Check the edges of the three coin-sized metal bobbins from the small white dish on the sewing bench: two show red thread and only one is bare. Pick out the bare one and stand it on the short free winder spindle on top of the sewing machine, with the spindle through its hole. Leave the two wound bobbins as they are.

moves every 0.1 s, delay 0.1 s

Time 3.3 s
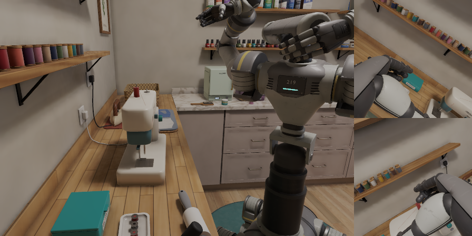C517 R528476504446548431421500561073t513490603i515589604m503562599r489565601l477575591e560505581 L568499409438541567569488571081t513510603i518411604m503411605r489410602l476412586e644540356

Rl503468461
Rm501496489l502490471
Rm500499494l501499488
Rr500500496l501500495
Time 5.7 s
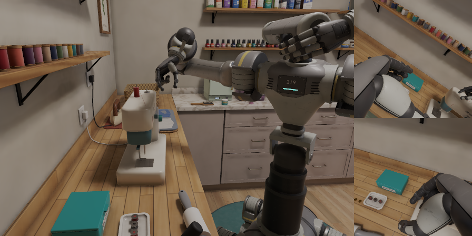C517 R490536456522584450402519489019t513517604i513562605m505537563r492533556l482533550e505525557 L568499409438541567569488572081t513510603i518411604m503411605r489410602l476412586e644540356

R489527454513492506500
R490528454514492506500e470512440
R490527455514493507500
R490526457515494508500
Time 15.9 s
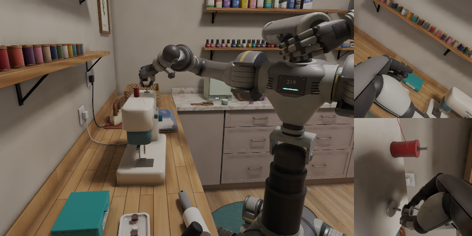C517 R462546532485575564403502475007t514525605i513551606m505538554r492535548l482535544e530530576 L568499409438541567569488571081t513510603i518411604m503411605r489410602l476412586e644540356

hold
R501501499
R501503499e502494501
R500505499t500509498i501492498e503491501
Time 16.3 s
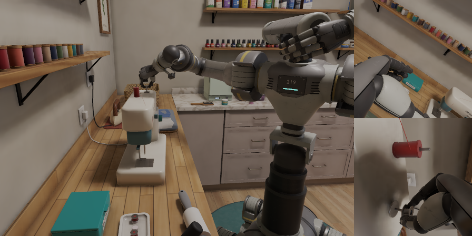C517 R463546531485575564403503475007t514525605i513551606m505538554r492535548l482535544e530529576 L568499409438541567569488571081t513510603i518411604m503411605r489410602l476412586e644540356

R500505500e503492501
R500506500e504494502
R500506500e503493501
R500505500e503493501
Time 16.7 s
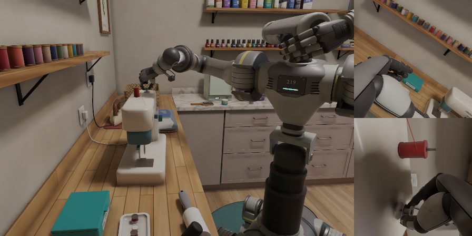C517 R463549531485575564403503475007t513525605i513551606m505538554r492535548l482535544e531526577 L568499409438541567569488571081t513510603i518411604m503411605r489410602l476412586e644540356

R500504500e503493501
R501503500
hold
hold
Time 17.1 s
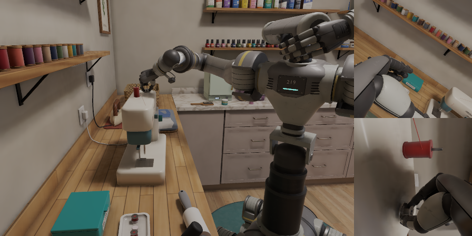C517 R463550531485575564403503475007t513525605i513551606m505538554r492535548l482535544e532523577 L568499409438541567569488571081t513510603i518411604m503411605r489410602l476412586e644540356

hold
Rt500504499i501495499
Rt501500500i500500501
Rt500499500i500501500
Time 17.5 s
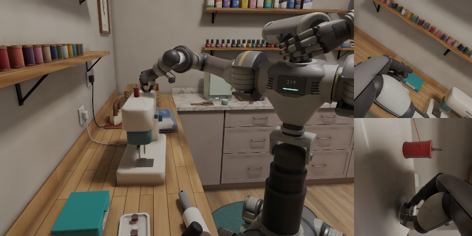C517 R463550531485575564403503475007t513525605i513552606m505538554r492535548l482535544e532523577 L568499409438541567569488571081t513510603i518411604m503411605r489410602l476412586e644540356

hold
Rt500499500i500501499
Rt500499500
Rt500495500i499505500
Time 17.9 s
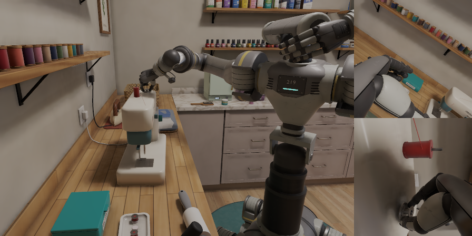C517 R463550531485575564403503475010t513523605i513553606m505538554r492535548l482535544e532523577 L568499409438541567569488571081t513510603i518411604m503411605r489410602l476412586e644540356

Rt500493499i500509499m500499504r500499504l500500501
Rm500500504r500499503l500499505
Rt500497500m500499506
Ri500501500m500500505r500500502l500500503
